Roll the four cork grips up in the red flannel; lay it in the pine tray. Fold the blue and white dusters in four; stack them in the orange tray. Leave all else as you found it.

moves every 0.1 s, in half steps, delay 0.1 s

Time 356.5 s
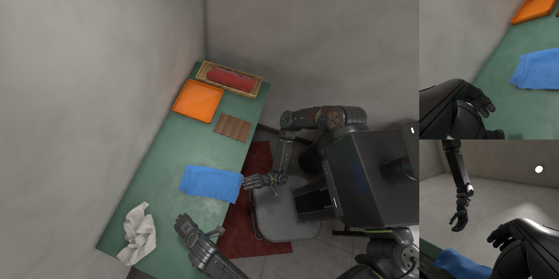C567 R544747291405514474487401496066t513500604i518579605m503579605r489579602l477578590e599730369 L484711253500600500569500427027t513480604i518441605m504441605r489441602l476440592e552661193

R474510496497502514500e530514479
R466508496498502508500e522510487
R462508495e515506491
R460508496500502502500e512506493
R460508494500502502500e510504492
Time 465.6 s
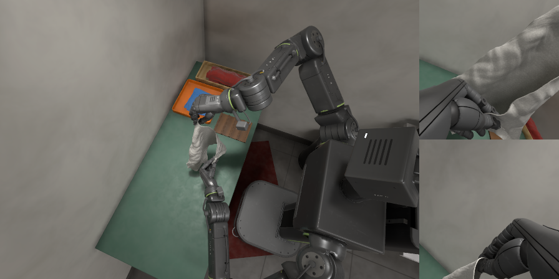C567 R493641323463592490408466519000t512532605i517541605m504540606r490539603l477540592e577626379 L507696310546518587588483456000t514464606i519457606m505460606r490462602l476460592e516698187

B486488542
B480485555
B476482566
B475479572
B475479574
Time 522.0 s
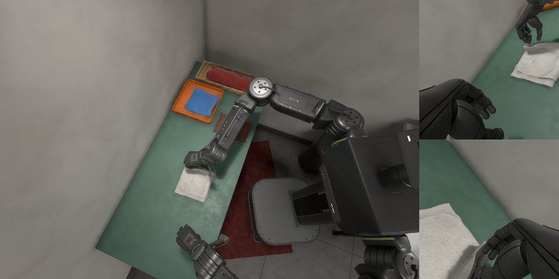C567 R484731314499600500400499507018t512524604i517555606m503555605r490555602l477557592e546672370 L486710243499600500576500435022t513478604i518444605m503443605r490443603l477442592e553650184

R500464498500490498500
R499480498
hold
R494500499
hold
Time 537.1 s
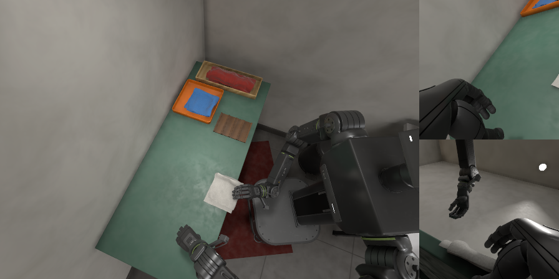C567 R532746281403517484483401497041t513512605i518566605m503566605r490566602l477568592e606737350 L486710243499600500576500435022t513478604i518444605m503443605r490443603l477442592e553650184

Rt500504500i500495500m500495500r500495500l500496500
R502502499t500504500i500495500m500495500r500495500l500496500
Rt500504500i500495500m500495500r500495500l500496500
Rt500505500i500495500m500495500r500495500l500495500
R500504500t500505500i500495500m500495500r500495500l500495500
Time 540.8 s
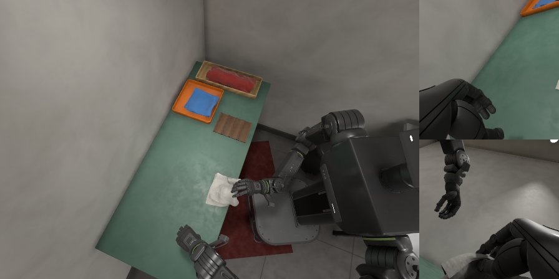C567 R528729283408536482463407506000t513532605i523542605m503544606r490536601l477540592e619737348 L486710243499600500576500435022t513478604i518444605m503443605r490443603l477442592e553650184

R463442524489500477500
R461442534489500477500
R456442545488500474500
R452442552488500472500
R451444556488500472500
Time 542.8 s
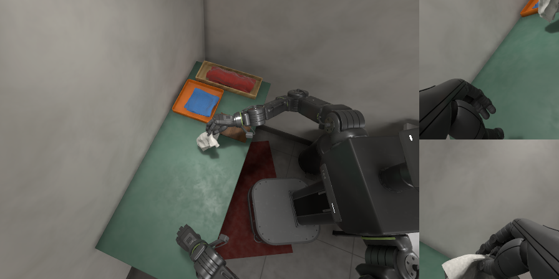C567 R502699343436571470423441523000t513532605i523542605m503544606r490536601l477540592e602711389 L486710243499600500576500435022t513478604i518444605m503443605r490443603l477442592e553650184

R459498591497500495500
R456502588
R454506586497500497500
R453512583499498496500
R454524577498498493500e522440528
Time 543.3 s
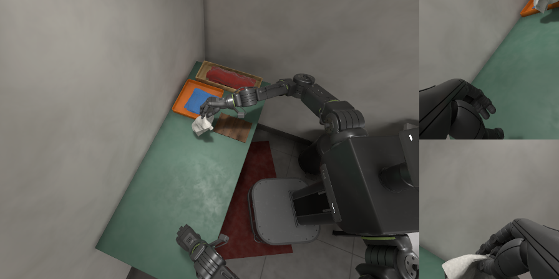C567 R496698363439573468421444523000t513532605i523542605m503544606r490536601l477540592e603697398 L486710244499600500576500435022t513478604i518444605m503443605r490443603l477442592e553650184

R451530574499498494500e515442524
R446524575e507442520
R443522581499500496500e502440519
R451544591497504489500e504442516
R450526601485512492500e501434515
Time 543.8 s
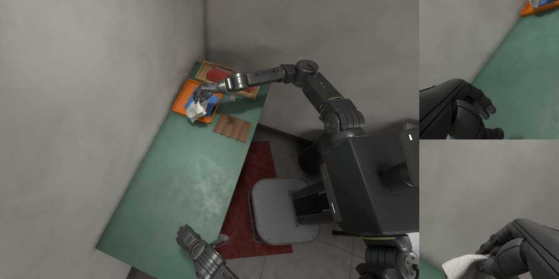C567 R488698382440573468420444523000t513532605i523542605m503544606r490536601l477540592e600683403 L486710244499600500576500435022t513478604i518444605m503443605r490443603l477442592e553650184

R444442618476522513500
R462494629467534502500e513428514
R495572670462552487500e519442513
R495566688458556494500e522462510
R497574670452556494500e519484507
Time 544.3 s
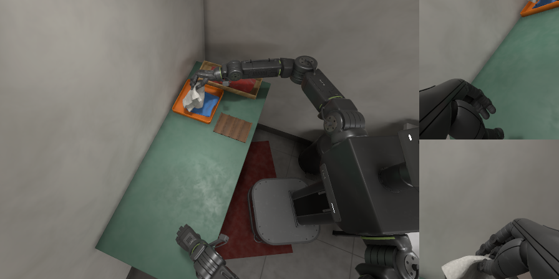C567 R484702401439570464422454542000t513532605i523542605m503544606r490536601l477540592e597680403 L486710243499600500576500435022t513478604i518444605m503443605r490443603l477442592e553650184

R478548598444540501500e508506500
R459534500445510497500e499512496
R423444444476484515500e481526487
R421392437513472524500e480532483
R448370479542472521500e502476509
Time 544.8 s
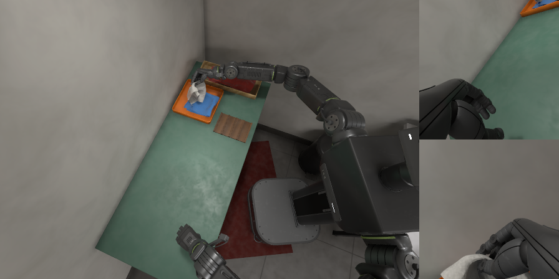C567 R481712414435559453430478568000t513532605i523542605m503544606r490536601l477540592e592689399 L486710244499600500576500435022t513478604i518444605m503443605r490443603l477442592e553650184

R491494487550472496500e527500509
R498464524557486504500e543450533
R506518508545480493500e550450533
R506500524546486497500e556430541
R508532516539488493500
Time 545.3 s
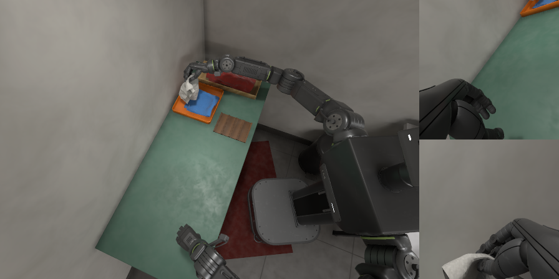C567 R476698411438569462422454543000t513532605i523542605m503544606r490536601l477540592e587689398 L486710244499600500576500435022t513478604i518444605m503443605r490443603l477442592e553650184

R502520519527494498500
hold
hold
hold
hold
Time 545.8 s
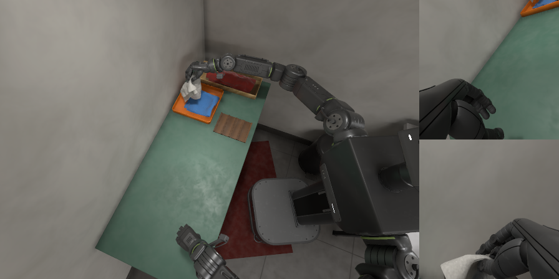C567 R479701412442576471419450529000t513532605i523542605m503544606r490536601l477540592e588686399 L486710244499600500576500435022t513478604i518444605m503443605r490443603l477442592e553650184

hold
hold
hold
hold
hold
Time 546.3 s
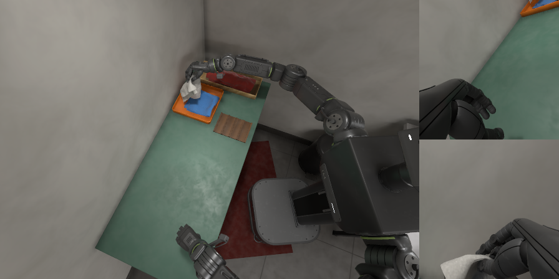C567 R479701412442576471419450529000t513532605i523542605m503544606r490536601l477540592e588686399 L486710244499600500576500435022t513478604i518444605m503443605r490443603l477442592e553650184

hold
hold
hold
hold
hold
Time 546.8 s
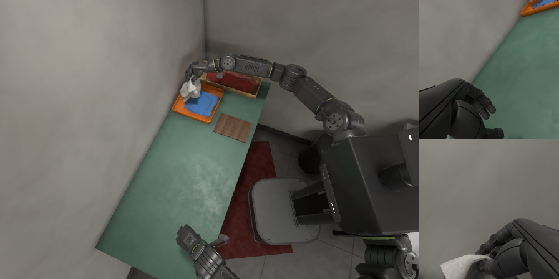C567 R479701412442576471419450529000t513532605i523542605m503544606r490536601l477540592e588686399 L486710244499600500576500435022t513478604i518444605m503443605r490443603l477442592e553650184

hold
hold
hold
hold
hold
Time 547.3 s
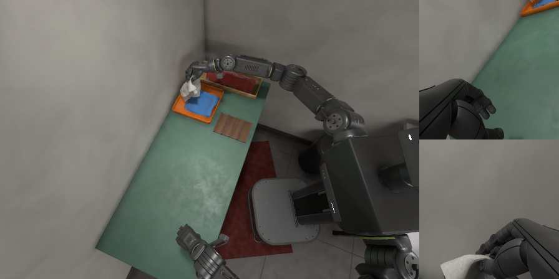C567 R479701412442576471419450529000t513532605i523542605m503544606r490536601l477540592e588686399 L486710244499600500576500435022t513478604i518444605m503443605r490443603l477442592e553650184

hold
hold
hold
hold
hold
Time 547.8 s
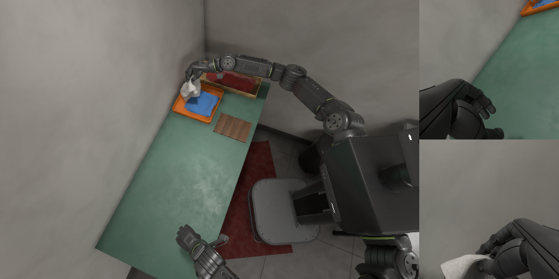C567 R479701412442576471419450529000t513532605i523542605m503544606r490536601l477540592e588686399 L486710244499600500576500435022t513478604i518444605m503443605r490443603l477442592e553650184

hold
hold
hold
hold
R493502504497500495500
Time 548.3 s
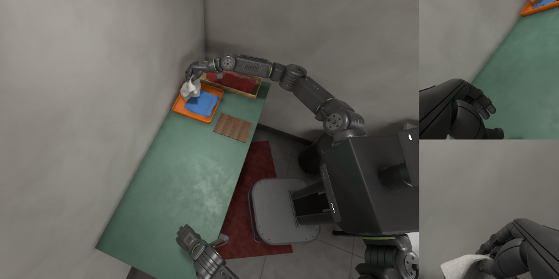C567 R479701412442576471419450529000t513532605i523542605m503544606r490536601l477540592e588686399 L486710244499600500576500435022t513478604i518444605m503443605r490443603l477442592e553650184

R497502505496500491500
R499496498494498482500e538440528
R505498503494498476500
R508494502493498471500
R509492504491500471500
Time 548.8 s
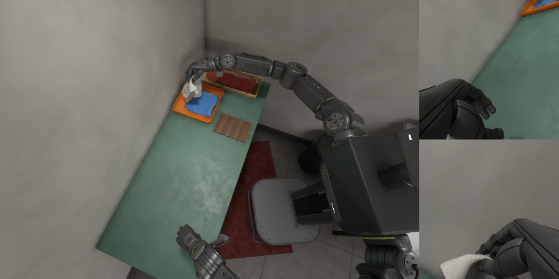C567 R480700410449580468415457529000t513532605i523542605m503544606r490536601l477540592e587683400 L486710244499600500576500435022t513478604i518444605m503443605r490443603l477442592e553650184

R504486501492500473500e534440523
R499480506491502479500e530444522
R494478509492504484500
R492480508492504484500
R491482502494502482500
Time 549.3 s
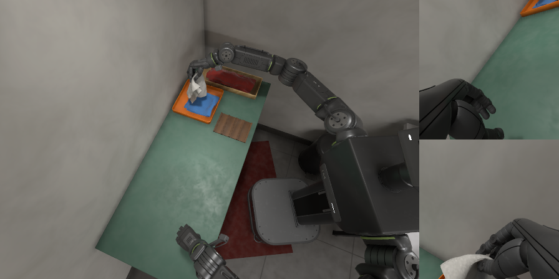C567 R482698409464586463408474531000t513532605i523542605m503544606r490536601l477540592e585679400 L486710244499600500576500435022t513478604i518444605m503443605r490443603l477442592e553650184

R490486500495500480500e518464513
R490486500494500482500
R485570502507502471500e506504501
R462490505501506496500e497510497
R458454519494510507500e497506497
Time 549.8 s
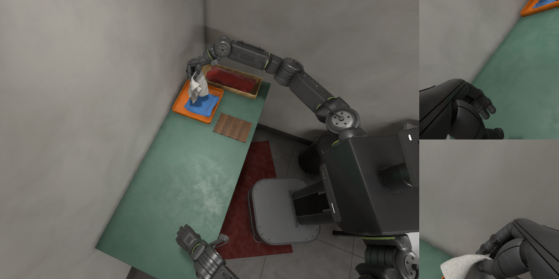C567 R482696408476589460406488532000t513532605i523542605m503544606r490536601l477540592e579677398 L486710244499600500576500435022t513478604i518444605m503443605r490443603l477442592e553650184

R470416519488508507500e508474510
R496444507485504492500e528460521
R513460491488496483500e536450529
R528500480490490467500e542456529
R550566473497484444500e541472527
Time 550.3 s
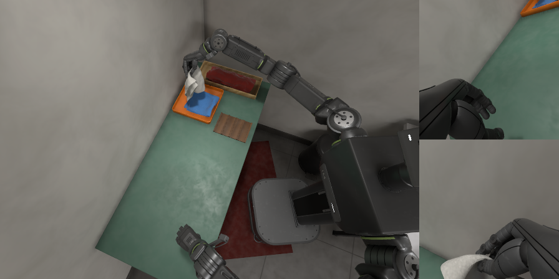C567 R480687408477587456407493535000t513532605i523542605m503544606r490536601l477540592e572675395 L486710244499600500576500435022t513478604i518444605m503443605r490443603l477442592e553650184

R566586475497482435500
R558566483498486448500
hold
hold
hold
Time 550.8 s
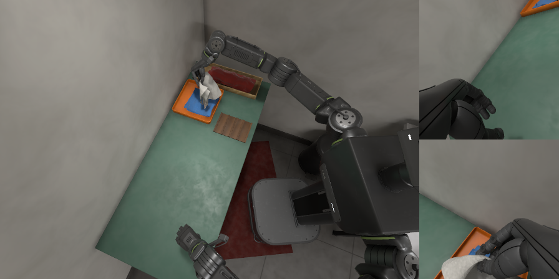C567 R492697403511588454407526526000t513532605i523542605m503544606r490536601l477540592e572673395 L486710244499600500576500435022t513478604i518444605m503443605r490443603l477442592e553650184

hold
R491502504
hold
hold
hold
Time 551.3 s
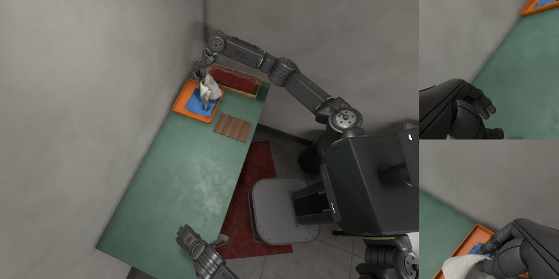C567 R493697403513588454407527525000t513532605i523542605m503544606r490536601l477540592e572672395 L486710244499600500576500435022t513478604i518444605m503443605r490443603l477442592e553650184

hold
hold
hold
hold
hold
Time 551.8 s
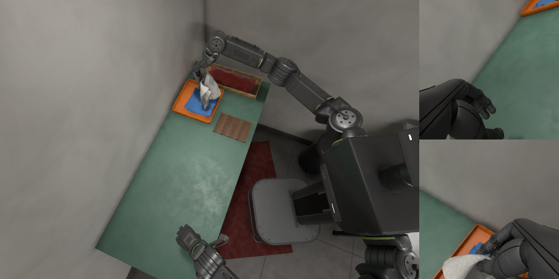C567 R493697403513588454407527525000t513532605i523542605m503544606r490536601l477540592e572672395 L486710244499600500576500435022t513478604i518444605m503443605r490443603l477442592e553650184

hold
hold
hold
hold
hold
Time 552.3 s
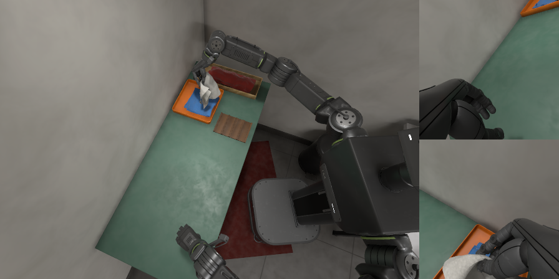C567 R493697403513588454407527525000t513532605i523542605m503544606r490536601l477540592e572672395 L486710244499600500576500435022t513478604i518444605m503443605r490443603l477442592e553650184

hold
hold
hold
hold
hold
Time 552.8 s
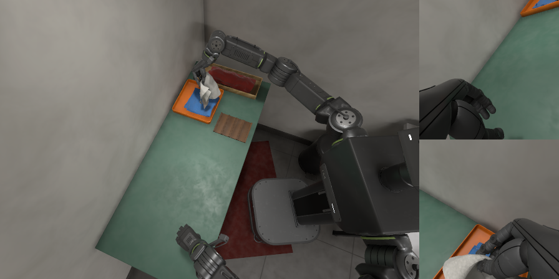C567 R493697403513588454407527525000t513532605i523542605m503544606r490536601l477540592e572672395 L486710244499600500576500435022t513478604i518444605m503443605r490443603l477442592e553650184

hold
hold
hold
hold
hold
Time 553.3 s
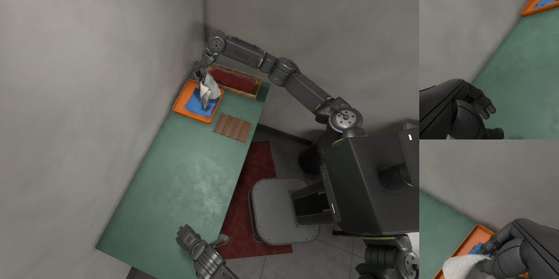C567 R493697403513588454407527525000t513532605i523542605m503544606r490536601l477540592e572672395 L486710244499600500576500435022t513478604i518444605m503443605r490443603l477442592e553650184

hold
hold
hold
R495502505498500500500 B501500500
R499502504 B502499500
